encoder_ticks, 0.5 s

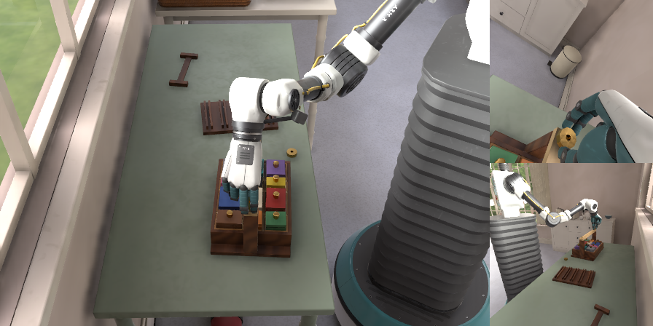R joints 30 25 84 38 -80 -23, 569 -358 182, -1 0 -100, 93 37 -1, 21, tips 14 29 125, 24 66 126, 7 65 125, -10 40 63, -21 39 56. Torso joints 427. Base. Camera 1230 3 1030, -62 -35 -70, -49 87 0
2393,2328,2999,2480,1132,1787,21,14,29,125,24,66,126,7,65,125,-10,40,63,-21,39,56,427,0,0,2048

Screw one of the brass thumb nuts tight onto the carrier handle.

2382,2154,2997,1911,1116,2428,6,17,41,122,23,60,124,6,59,123,-10,41,58,-21,40,53,427,0,0,2048
